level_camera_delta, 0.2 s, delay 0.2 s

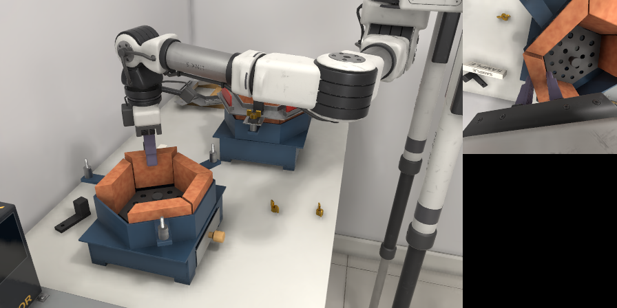R -165 437 756, 0 100 0, 23 0 -97, 26. Base. Camera 1369, 0 50 87, 100 0 0

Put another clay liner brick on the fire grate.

R500510500500500500474 B500500500
